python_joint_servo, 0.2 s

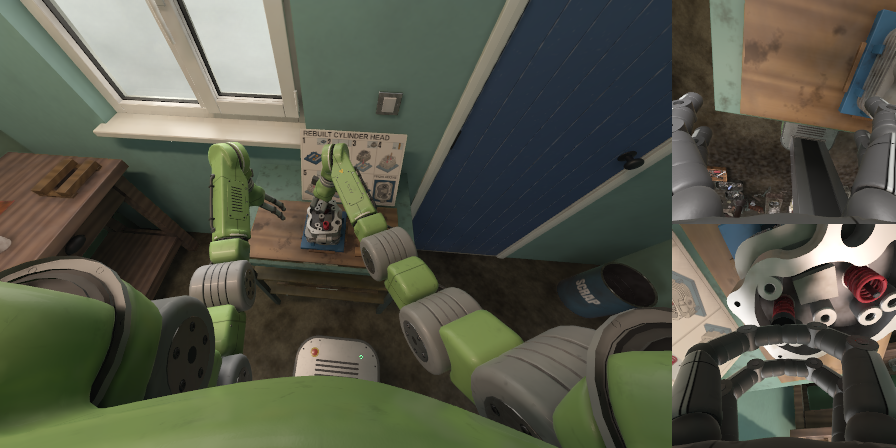R joints -26 33 27 38 157 106 8, 604 111 137, 8 24 -97, -96 26 -1, 0, tips 18 -6 128, 18 4 128, -18 5 129, -18 -5 130. L joints 14 -14 84 36 132 131 -143, 507 309 181, 3 1 -100, 16 -99 -1, 126, tips 19 83 142, 18 -82 142, -18 -82 142, -18 82 142. Torso joints 834. Base. Head 5 58. Camera 99 8 816, 53 5 -85, 9 -100 0
right.servo_j([-0.454, 0.575, 0.469, 0.661, 2.743, 1.850, 0.143])
right.gripper.move(0.000)
right.move_thumb(0.018, -0.006, 0.128)
right.move_index(0.018, 0.004, 0.128)
right.move_middle(-0.018, 0.005, 0.129)
right.move_ring(-0.018, -0.005, 0.130)
left.servo_j([0.250, -0.249, 1.470, 0.629, 2.306, 2.285, -2.497])
left.gripper.move(0.126)
left.move_thumb(0.019, 0.083, 0.142)
left.move_index(0.018, -0.082, 0.142)
left.move_middle(-0.018, -0.082, 0.142)
left.move_ring(-0.018, 0.082, 0.142)
torso.move(0.834)
base.move(0.000, 0.000, 0.000)
head.move(0.089, 1.012)

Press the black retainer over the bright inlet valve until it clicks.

right.servo_j([-0.450, 0.541, 0.505, 0.692, 2.734, 1.885, 0.128])
right.move_thumb(0.018, 0.001, 0.124)
right.move_index(0.018, -0.009, 0.120)
right.move_middle(-0.018, -0.007, 0.120)
right.move_ring(-0.018, 0.007, 0.120)
left.servo_j([0.250, -0.259, 1.480, 0.633, 2.303, 2.289, -2.500])
left.move_thumb(0.018, 0.082, 0.142)
left.move_middle(-0.018, -0.083, 0.141)
left.move_ring(-0.018, 0.083, 0.142)
head.move(0.090, 1.012)
